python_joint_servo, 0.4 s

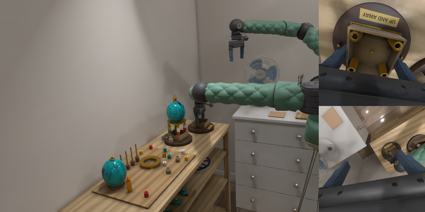R joints 119 40 -95 102 -66 98 -117, 727 -145 1328, 0 0 -100, 0 100 0, 110. L joints 90 15 -109 67 97 -73 69, 947 2 873, 0 1 -100, -32 95 1, 100. Torso joints 701. Base. Camera -373 1497 1644, 73 -62 -30, -67 -74 -9
right.servo_j([2.070, 0.703, -1.659, 1.785, -1.157, 1.717, -2.046])
right.gripper.move(0.110)
left.servo_j([1.566, 0.262, -1.896, 1.162, 1.689, -1.266, 1.207])
left.gripper.move(0.100)
torso.move(0.701)
base.move(0.000, 0.000, 0.000)

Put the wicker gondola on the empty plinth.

left.servo_j([1.561, 0.260, -1.896, 1.158, 1.686, -1.264, 1.206])
left.gripper.move(0.110)
